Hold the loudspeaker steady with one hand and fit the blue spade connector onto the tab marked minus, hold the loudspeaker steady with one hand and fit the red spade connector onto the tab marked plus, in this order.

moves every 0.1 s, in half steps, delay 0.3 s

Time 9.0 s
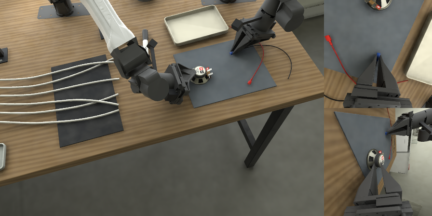C559 R512674380587539531538408509015 L547681405464591478454503589008

hold
L492494480509508489500
L485480453515518475500
L477470422518530458500
L469472410518536447500
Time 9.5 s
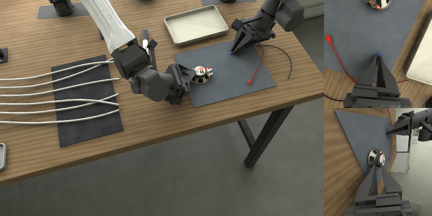C559 R512675380587540531539408509015 L547681405465591479454503589008

L453476417515536446500
L443482436511530453500
L447492460509520469500
L456504478506512483500
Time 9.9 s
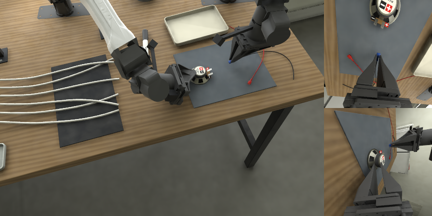C559 R512675380587540531539408509015 L542675390490599494474504596008

L469512491504506493500
L482512495
hold
hold
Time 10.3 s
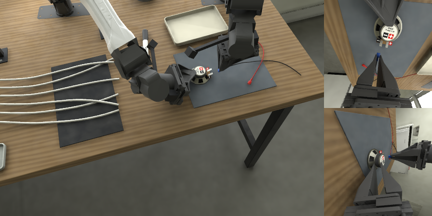C559 R512675380587539531539408509015 L533674382508600497486504599008

L499502499
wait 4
L497504500500500497500
L496506501
L494508503
L496508501501500499500
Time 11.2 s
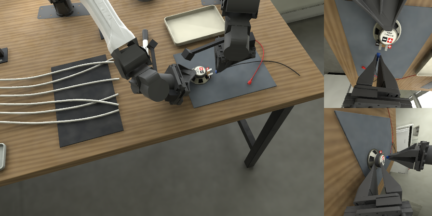C559 R512675380587539531539408509015 L531675382509600498487503599008

L497508503
hold
hold
hold
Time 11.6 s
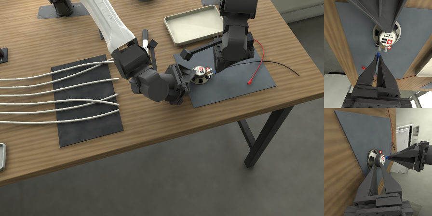C559 R512675380587539531539408509015 L531675382509600497487504599008

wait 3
L497510503
L494514503
L491516503
L490516501
hold
L494512503
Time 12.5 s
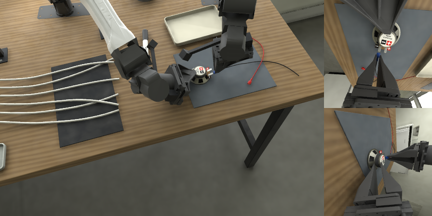C559 R512675380587539531539408509015 L530676382509600497487504599008

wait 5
R505574534508498517500 L452518508505506517500
R515588558511492520500 L409520516508512537500
R520600578512488524500 L378520524512516550500
R526610592515486527500 L351518530513518560500
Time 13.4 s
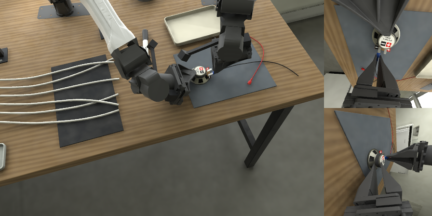C559 R512675380587539531539408509015 L529676382510599497487504599008

R526612595 L347516532513520562500
R524608591 L358516529512520558500
R517596570514490523500 L395516521511514543500
R511580545511494520500 L436516512508508526500
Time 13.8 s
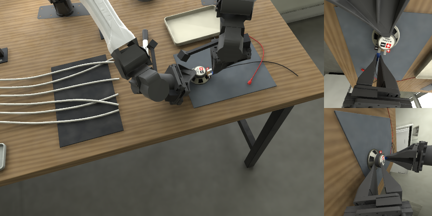C559 R512675381586540531539408509015 L527677382507600497488504599008

R502570525507498518500 L472514505504504510500
R496560510504502516500 L499512501503500497510
R494558508 L503512500503500497506
R494558508 L500512500
L496510501503500503500
L496506501501500504500
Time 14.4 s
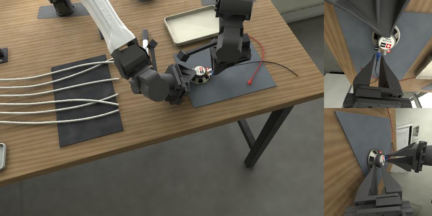C559 R512675380587539531538408509015 L529677382511599497488504599018

L499500499497500520500
L501494499494502537500
L508492500491502551500
L507490499489502558500
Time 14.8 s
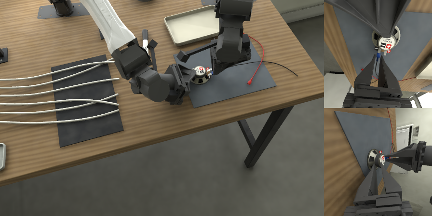C559 R512675380586539531539408509015 L529677382509600497487504599014

L504496501491502559500
L503502503492502561500
L504506504493502559500
L503510506496502554500
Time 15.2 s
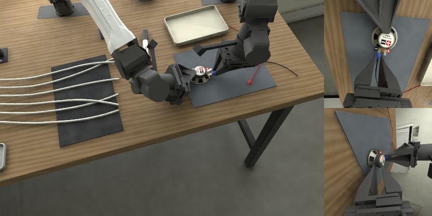C559 R512675380586539531539408509015 L530677382475597493487504599014

L503508506499502540500
L501506504500500525500
hold
L501504501500500506500
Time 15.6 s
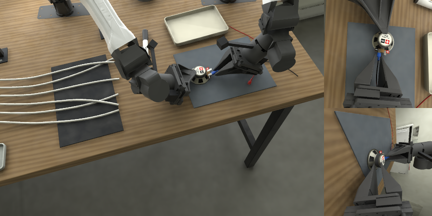C559 R512675380586539531539408509015 L531677382441580489487504599014

hold
hold
hold
L493504501503502503500
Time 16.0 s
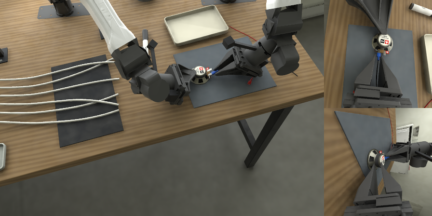C559 R512675380586539531539408509015 L531677382436576489487504599014

L486502503503506503500
L490500501503504503500
L493498498501504501500
L494498497
hold
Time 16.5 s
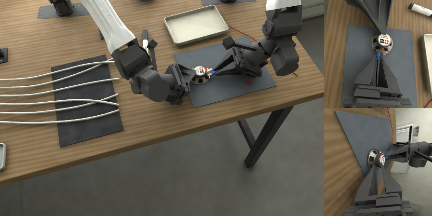C559 R512675380586539531539408509015 L530677383435576491488502599014

hold
L497502500501502501486
hold
hold
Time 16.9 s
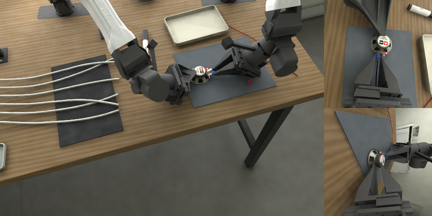C559 R512675380586539531539408509015 L529677383435576491489502599014

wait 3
R501568518 L491502506500500506500
R508578528504498518500 L481502512500500508500
R516592543503496520500 L466508525503504511500
R525610560502492525500 L449518539508510511500
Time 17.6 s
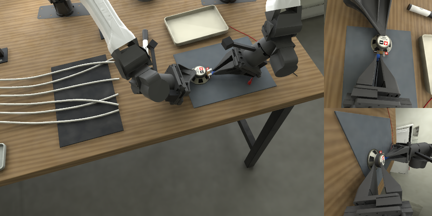C559 R512675380586539531539408509015 L529677383435576492490502599008

R531632578501490530500 L427526551514516514500
R538656594501488535500 L407532565521524513500
R540666601501488538500 L400538572525526515500
R542676607501486541500 L396542576527528513500
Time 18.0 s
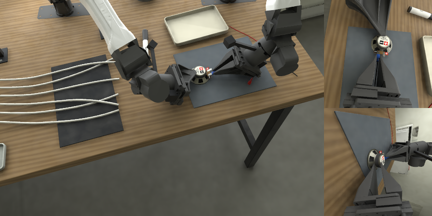C559 R512675381586539532538408509015 L529677383432573488487504599008

R542688615499486545500 L388544583528530515500
R542692618 L388544586531532515500
R535656591501490535500 L420532564524524510500
R526614558502494525500 L450520540515516507500
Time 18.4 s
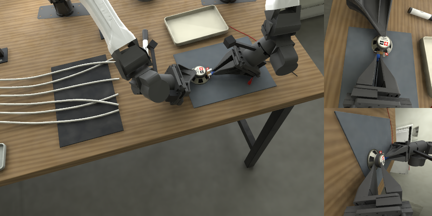C559 R512676381586540532539408509015 L527677383432572488487504599008

R511584528503498520500 L479508518507508502500
R497564506501502516500 L501496501501500499500
R490568498503506517500 L513490496499498496500
R487574496503508520500 L520486492497498497500
R486576497 L521486490496498496500
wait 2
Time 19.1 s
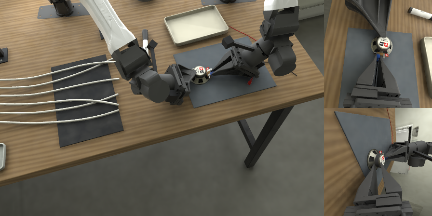C559 R512675380587539532538408508015 L529677383433573487487505599008

R490568504504504518500 L509490494497498500510
R494562506504504516500 L507490496497500500506
L507486496
L510478496
L520456497497498497500
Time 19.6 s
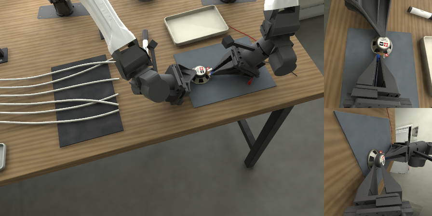C559 R512675380587539531538408509015 L529677383433573487487505599010

L533438496497494494500
L547454491503478486500
L560486484510462479509
L575506477516446473500
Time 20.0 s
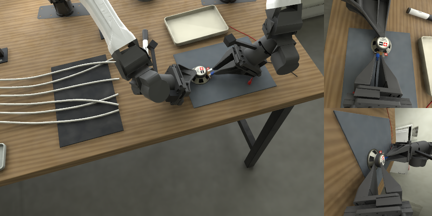C559 R512675380587539531538408509015 L531674383433573488487505599014

L585510476516438471500
L584510477512442475500
L571510481507450479500
L553510488503464486500
